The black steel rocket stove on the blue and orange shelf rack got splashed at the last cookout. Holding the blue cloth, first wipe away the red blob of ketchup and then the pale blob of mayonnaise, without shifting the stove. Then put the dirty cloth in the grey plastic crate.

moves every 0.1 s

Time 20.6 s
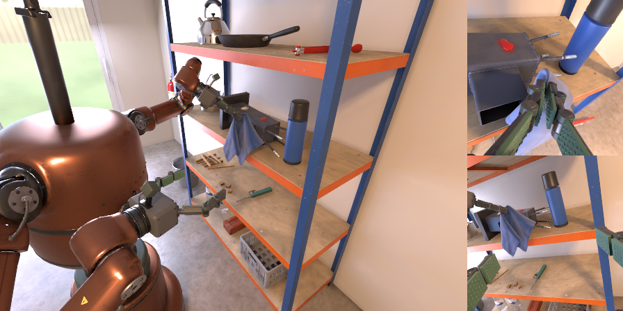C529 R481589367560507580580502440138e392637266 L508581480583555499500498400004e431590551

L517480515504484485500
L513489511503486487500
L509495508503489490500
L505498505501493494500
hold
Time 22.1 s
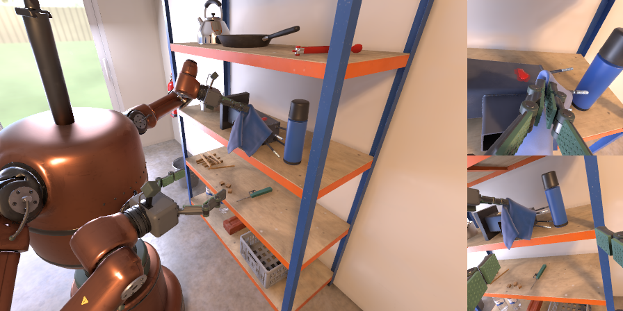C529 R481589367560507580580502440138e392637266 L514576485590539518520500402004e432581551

hold
hold
hold
hold
hold
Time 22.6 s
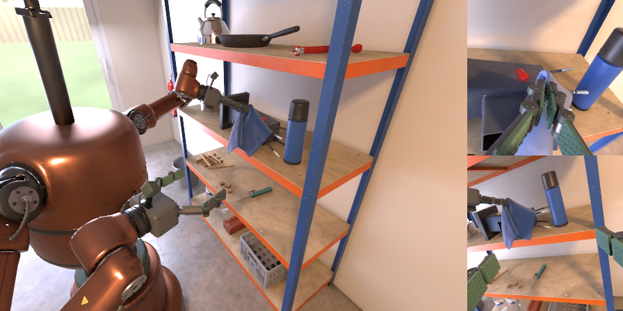C529 R481589367560507580580502440138e392637266 L514576485590539518520500402004e432581551

hold
hold
hold
hold
hold
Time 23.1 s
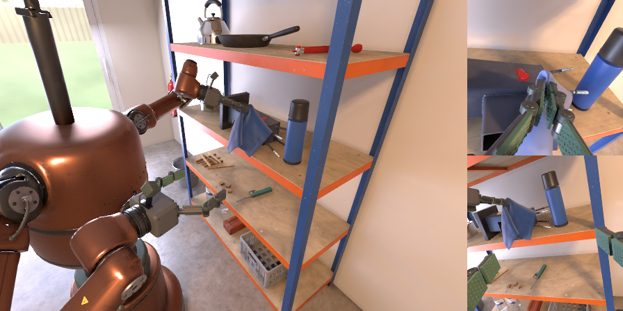C529 R481589367560507580580502440138e392637266 L514576485590539518520500402004e432581551

hold
hold
hold
L510502507500498499500
L520504515500496499500
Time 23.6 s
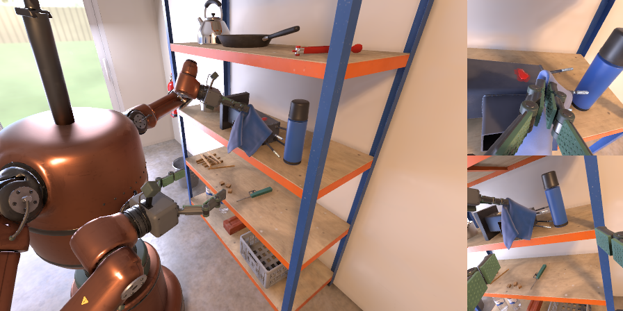C529 R481589367560507580580502440138e392637266 L514576485590539518520500402004e432581551

L532507524501495499500
L538508529501494499500
L542509532501494499500
L542509533500493499500
L540510532500494499500
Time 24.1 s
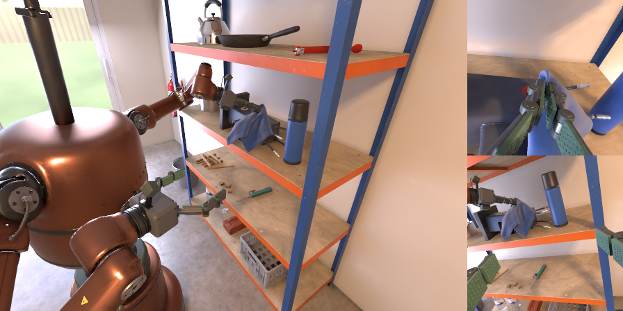C529 R481589367560507580580502439138e392637266 L530580497589539526528500404004e432584551

L537510529500494498500
L528512522
L520514515501497499500
L511517509
L507517505
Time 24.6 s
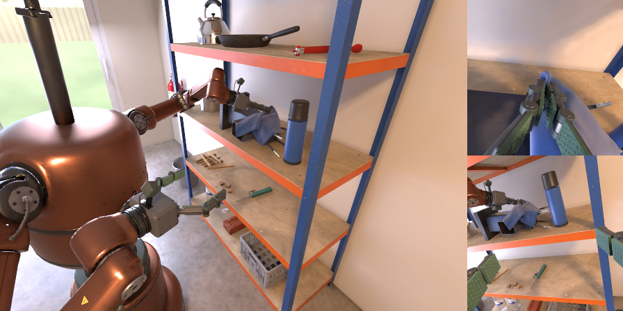C529 R481589367560507580580502439138e392637266 L542585505587538531533500406004e433588551

L503513503
hold
hold
hold
hold
